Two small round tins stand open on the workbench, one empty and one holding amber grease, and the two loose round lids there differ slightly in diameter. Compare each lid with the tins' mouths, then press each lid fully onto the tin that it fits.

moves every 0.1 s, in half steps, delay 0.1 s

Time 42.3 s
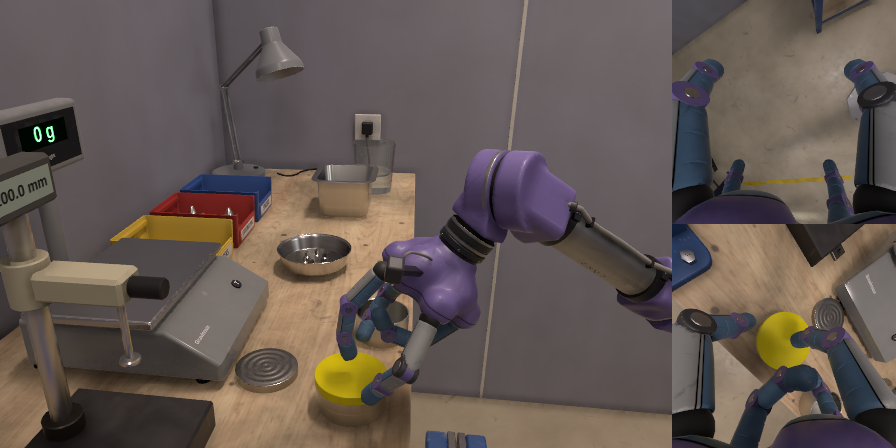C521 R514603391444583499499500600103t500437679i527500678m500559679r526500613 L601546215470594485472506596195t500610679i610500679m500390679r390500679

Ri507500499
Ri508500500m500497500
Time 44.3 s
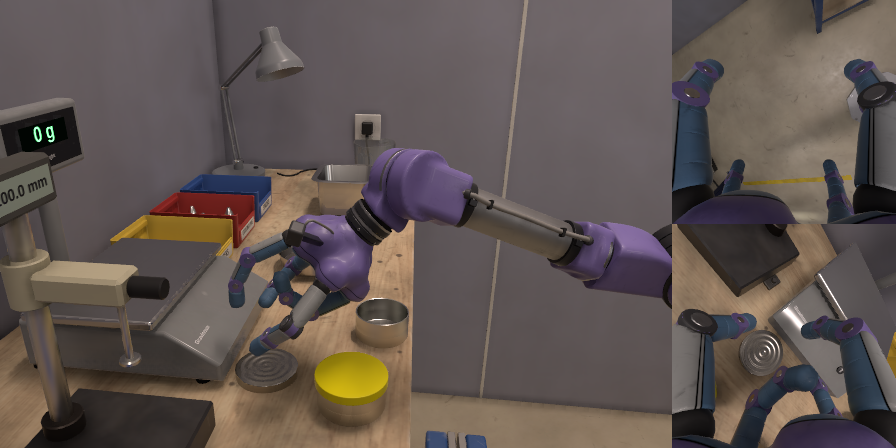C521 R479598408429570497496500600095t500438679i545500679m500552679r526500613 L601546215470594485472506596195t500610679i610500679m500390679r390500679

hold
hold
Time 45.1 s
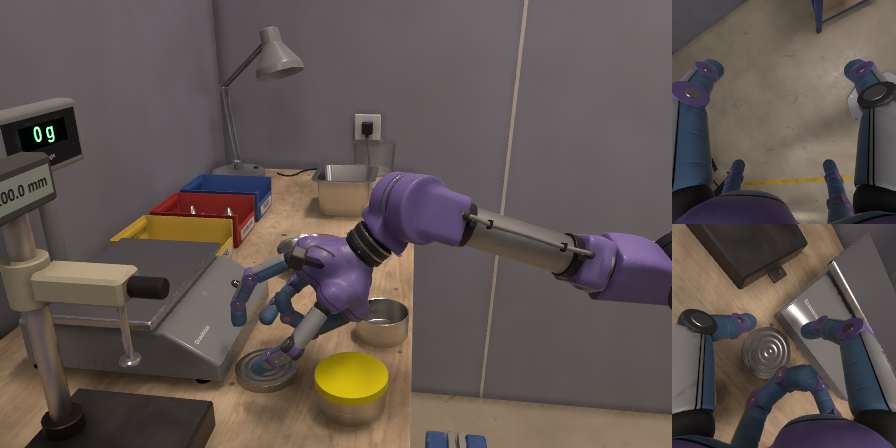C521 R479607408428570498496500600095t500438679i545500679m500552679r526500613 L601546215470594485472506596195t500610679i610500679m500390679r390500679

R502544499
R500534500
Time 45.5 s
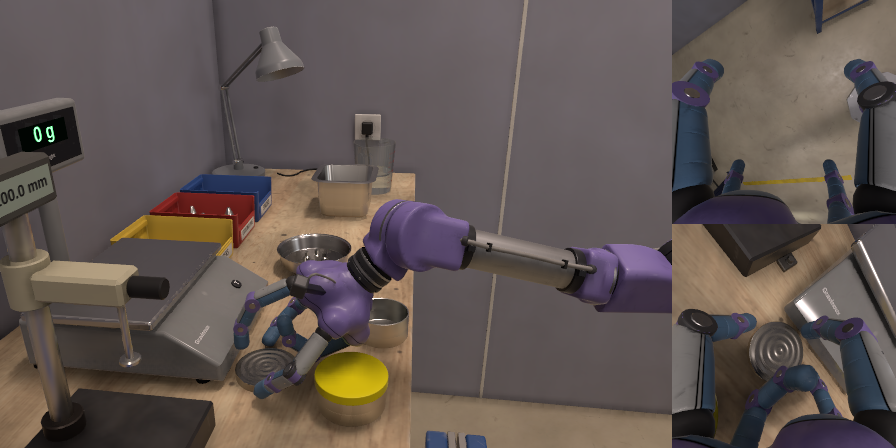C521 R479616408428570497496500600095t500438679i545500679m500552679r526500613 L601546215470594485472506596195t500610679i610500679m500390679r390500679

hold
hold
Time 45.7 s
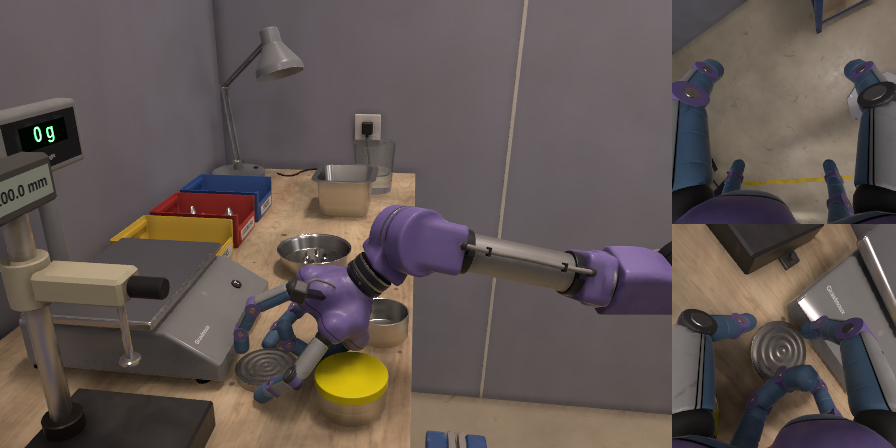C521 R479617408428570497496500600095t500438679i545500679m500552679r526500613 L601546215470594485472506596195t500610679i610500679m500390679r390500679

Rt500501500
Rt500502500m499500499
Rt500515500m498500499
R500502500500500500500t500517499
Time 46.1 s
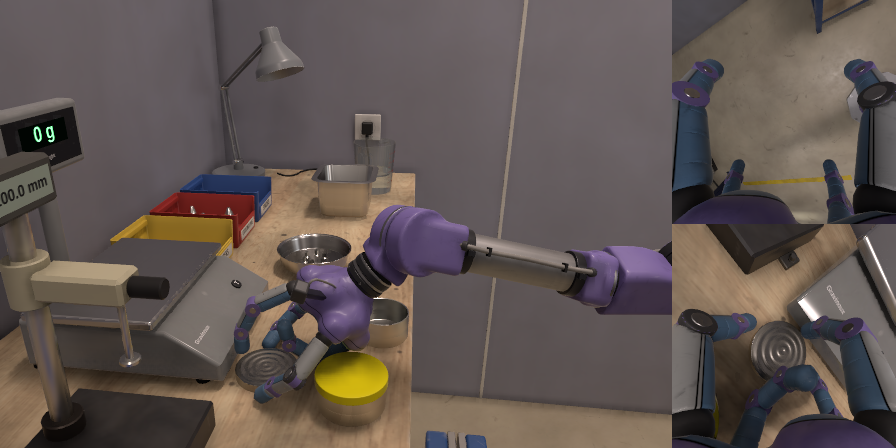C521 R479617408428570497496500600094t500439679i545500679m500552679r526500613 L601546215470594485472506596195t500610679i610500679m500390679r390500679

Rm498500500
Rt500506499m499499501
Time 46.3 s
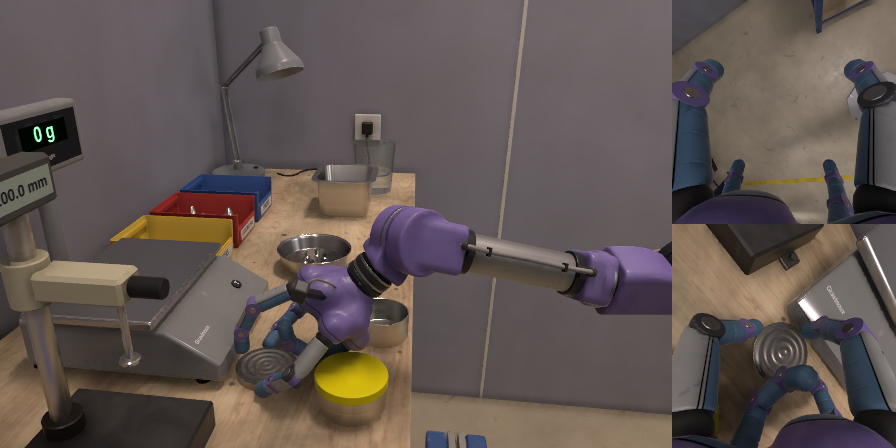C521 R479617408428569497496500600085t500450679i545500679m500554678r526500613 L601546215470594485472506596195t500610679i610500679m500390679r390500679

Rm499497501
Rm499495501
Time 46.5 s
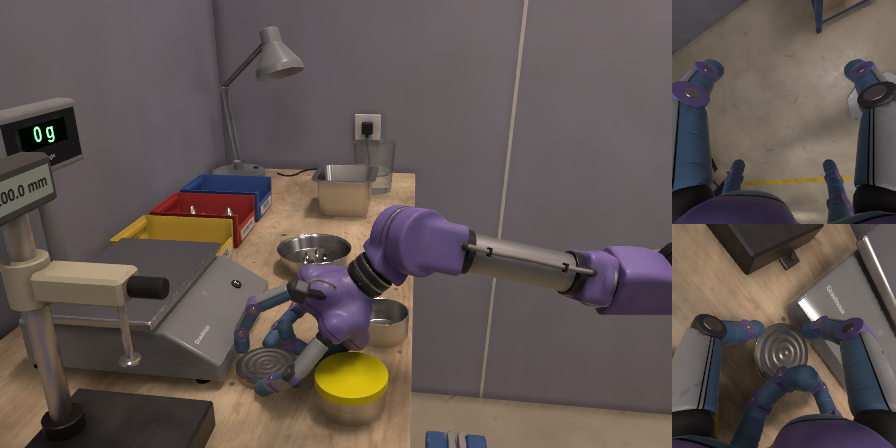C521 R479617408428569497496500600085t500451679i545500679m500555679r526500613 L601546215470594485472506596195t500610679i610500679m500390679r390500679

R500504500m499493500
Rm498491499
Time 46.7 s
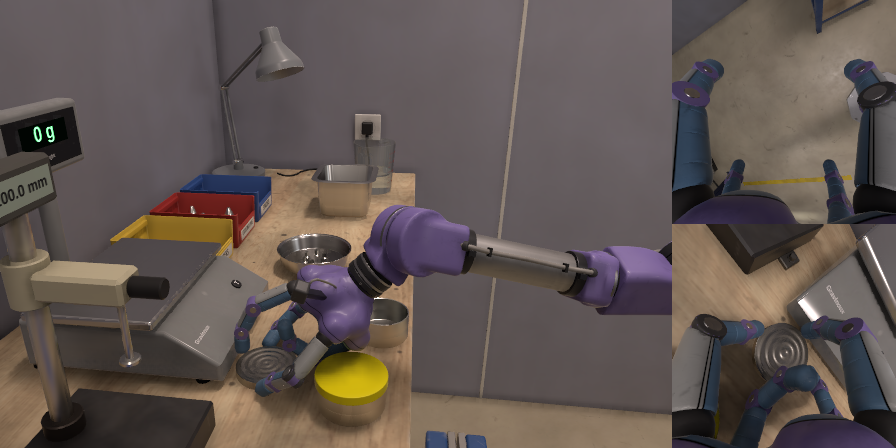C521 R479617408428569498496500600084t500450679i545500679m500554680r526500613 L601546215470594485472506596195t500610679i610500679m500390679r390500679

Rm498490498
Rm497489497
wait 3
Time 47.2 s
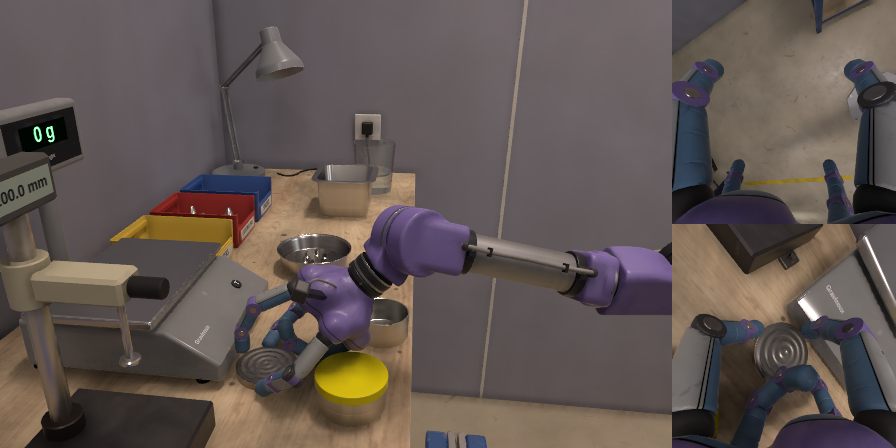C521 R479617408428569498496500600083t500450679i545500679m500553679r526500613 L601546215470594485472506596195t500610679i610500679m500390679r390500679

R499502498
hold
R499500498
R500498500
R500496500
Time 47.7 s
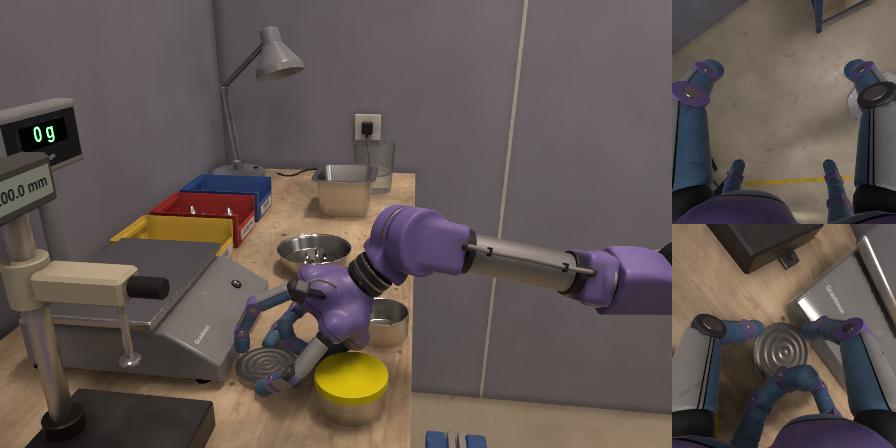C521 R479617408428569498496500600084t500450679i545500679m500553679r526500613 L601546215470594485472506596195t500610679i610500679m500390679r390500679

R500492500
R500488500
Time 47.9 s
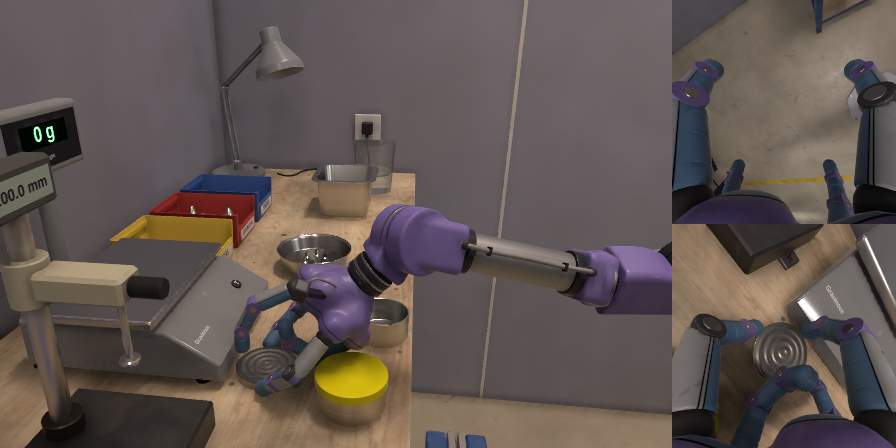C521 R479617408428570497496500600084t500449679i545500679m499552679r526500613 L601546215470594485472506596195t500610679i610500679m500390679r390500679

R500480500
R500474500
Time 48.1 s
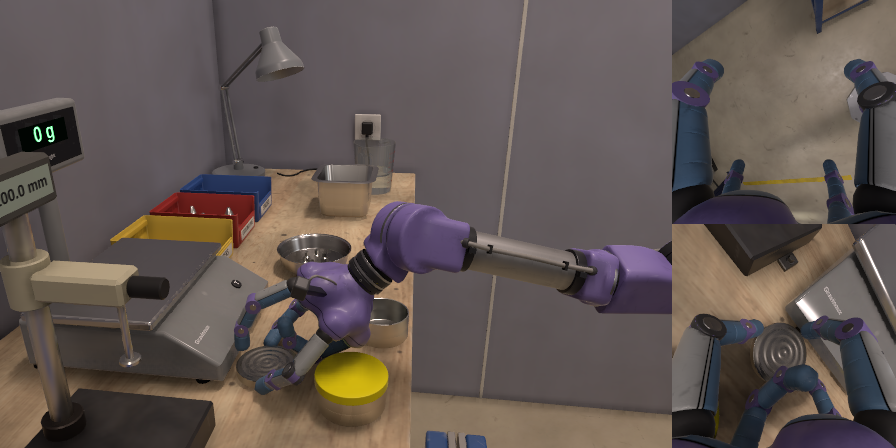C521 R479615408428569497496500600084t500449679i545500679m497552679r526500613 L601546215470594485472506596195t500610679i610500679m500390679r390500679

R498462499
R499452498
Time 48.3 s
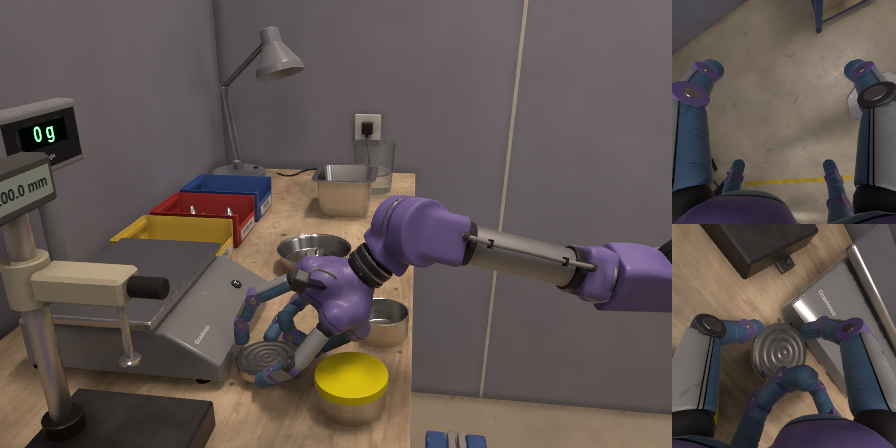C521 R480613408428569497496500600084t500449679i545500679m497552679r526500613 L601546215470594485472506596195t500610679i610500679m500390679r390500679

R500450500
R501460502
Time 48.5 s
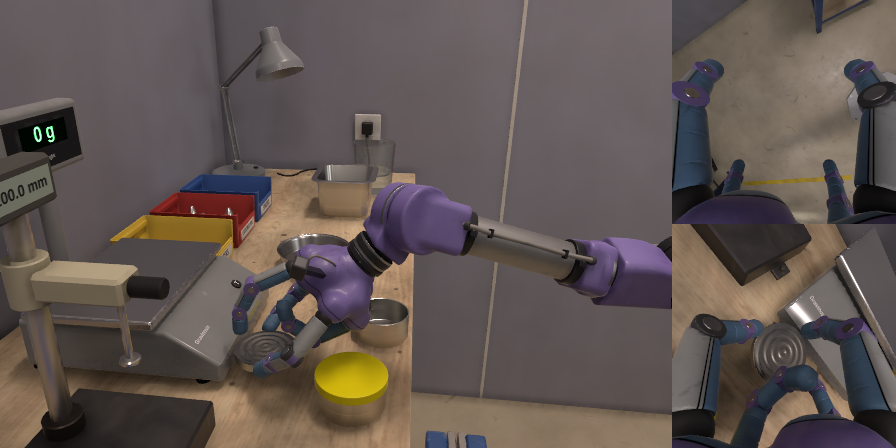C521 R479608408428569497496500600084t500449679i545500679m497552679r526500613 L601546215470594485472506596195t500610679i610500679m500390679r390500679

R498478501
hold
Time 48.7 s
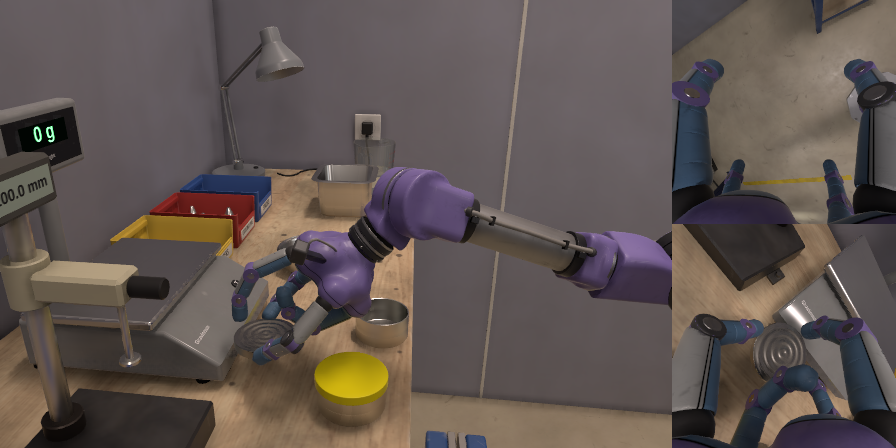C521 R479603408428569497496500600084t500449679i545500679m497552679r526500613 L601546215470594485472506596195t500610679i610500679m500390679r390500679

hold
R500500500
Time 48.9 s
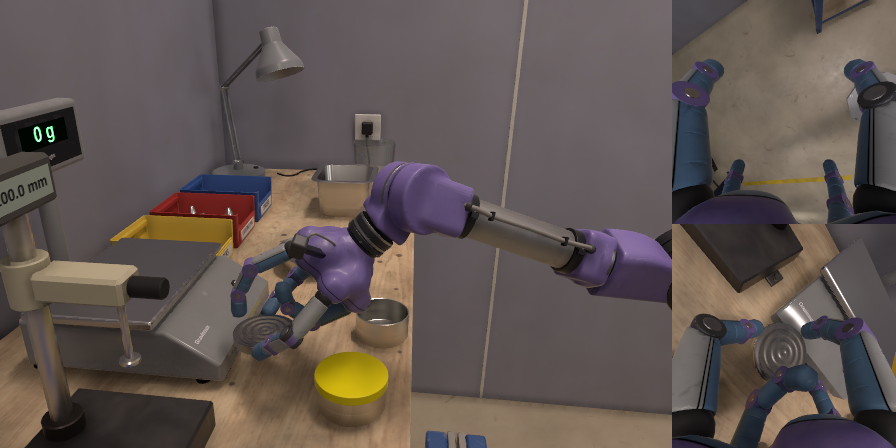C521 R479602408428570497496500600084t500449679i545500679m497552679r526500613 L601546215470594485472506596195t500610679i610500679m500390679r390500679

R502498501
R509494508500502500500
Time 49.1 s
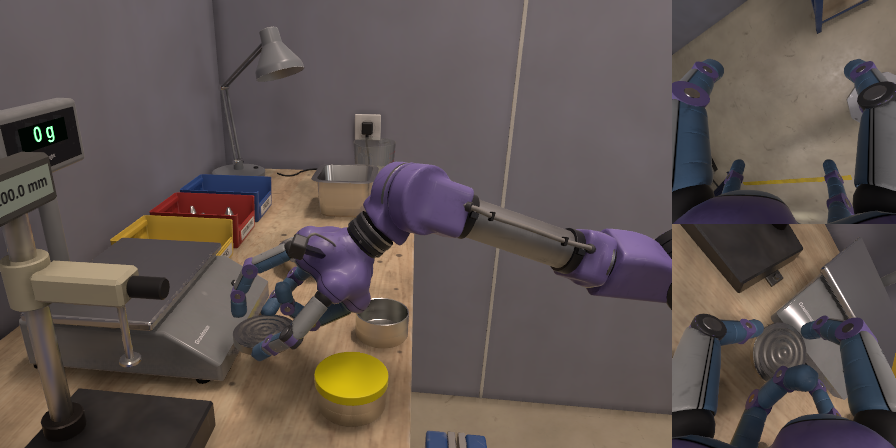C521 R479602408428570497496500600084t500449679i545500679m497552679r526500613 L601546215470594485472506596195t500610679i610500679m500390679r390500679

R520490519500506500500
R535484531500510500500
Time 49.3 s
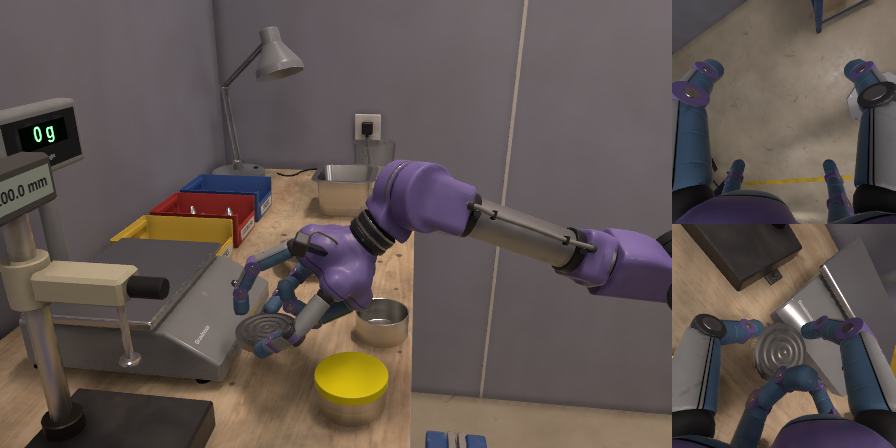C521 R481602409428569498497500600084t500449679i545500679m497552679r526500613 L601546215470594485472506596195t500610679i610500679m500390679r390500679

R546482542500514500500
R558488551500518500500
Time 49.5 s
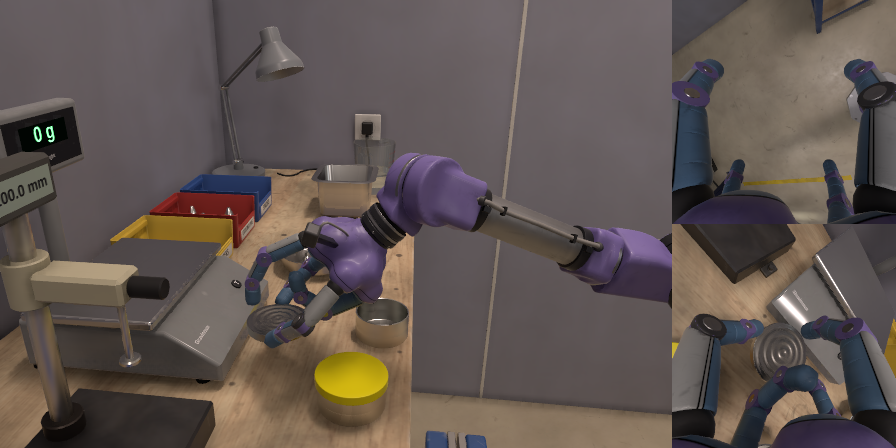C521 R485600413428569501502500600084t500449679i545500679m497552679r526500613 L601546215470594485472506596195t500610679i610500679m500390679r390500679

R564496560500522500500
R562504558500520500500
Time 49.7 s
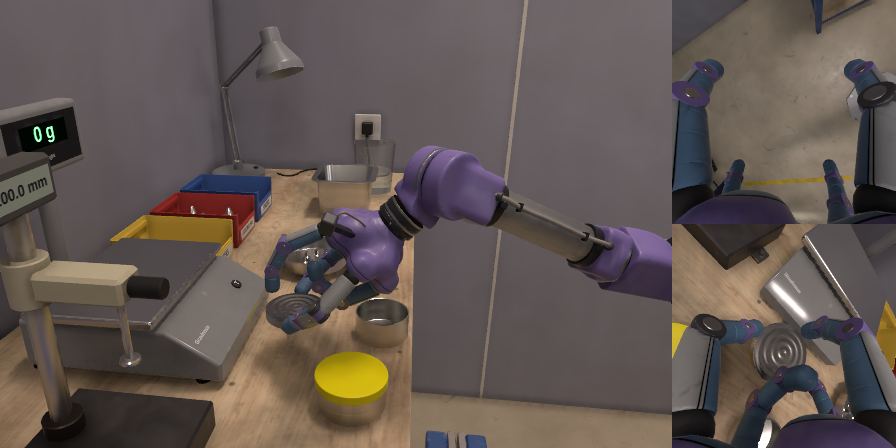C521 R491599419428569506509500600084t500449679i545500679m497552679r526500613 L601546215470594486472506596195t500610679i610500679m500390679r390500679

R555508550499518498500
R543508539499514498500
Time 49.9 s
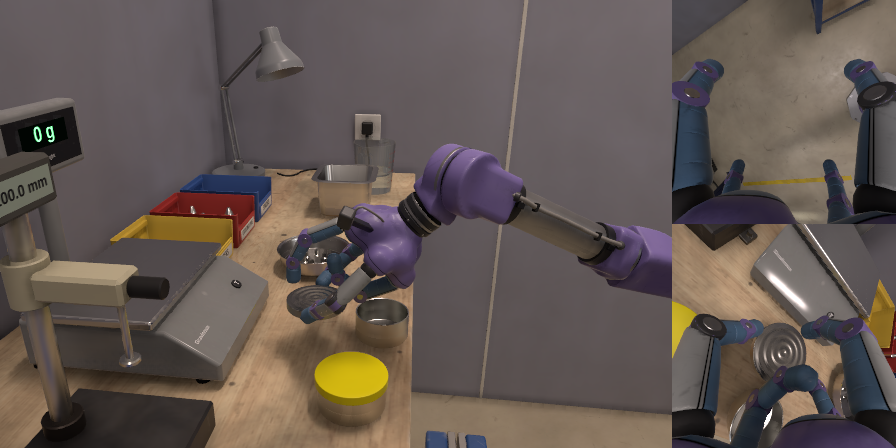C521 R498599425429569512516500599084t500449679i545500679m497552679r526500613 L601546215470594486473506596195t500610679i610500679m500390679r390500679

R530506529500510500500
R515504516
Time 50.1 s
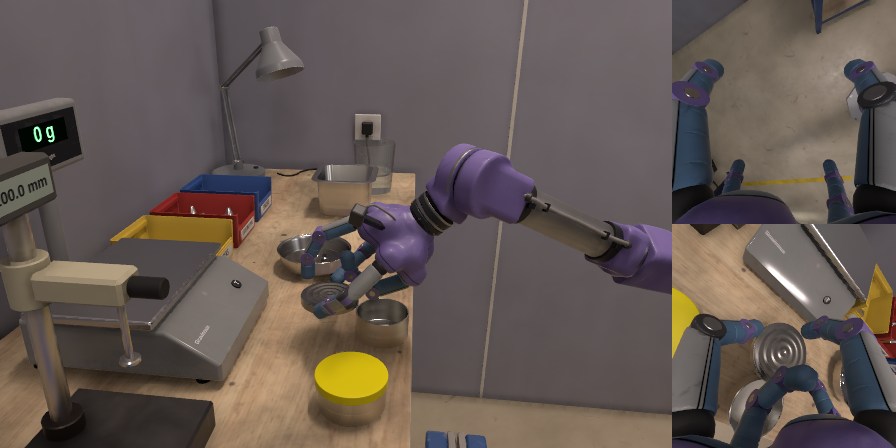C521 R502600429429569515521500598084t500449679i545500679m497552679r526500613 L601546215470594486472506596195t500610679i610500679m500390679r390500679

hold
hold
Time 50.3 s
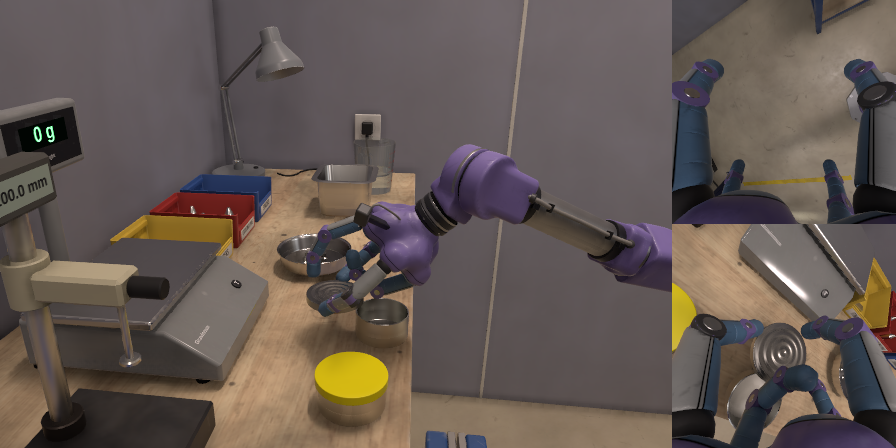C521 R504600430429569516522500598084t500449679i545500679m497552679r526500613 L601546215470594485472506596195t500610679i610500679m500390679r390500679

R513502500499502498500
R528504502499502496500
